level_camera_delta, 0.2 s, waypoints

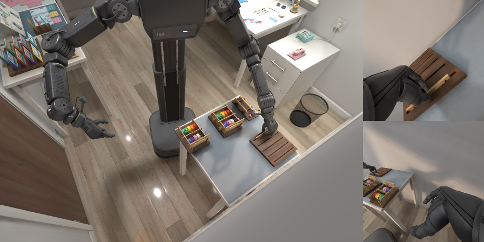R -306 734 426, 45 77 45, 53 18 -83, 39, tips 12 4 104, 12 74 105, 5 37 62, -8 34 56, -18 33 50. L 479 953 531, 0 100 0, -55 0 84, 1, tips 11 -29 105, 18 -42 104, 4 -42 104, -8 -34 56, -18 -33 50. Base. Camera 986, 1 84 54, 100 -1 0

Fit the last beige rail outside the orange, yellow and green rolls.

R500500500500500500501t500500500i500500500m500500500r500500499l500500500 L479465502499500500499t501487497i499498500m499496500l500500500 B500500500
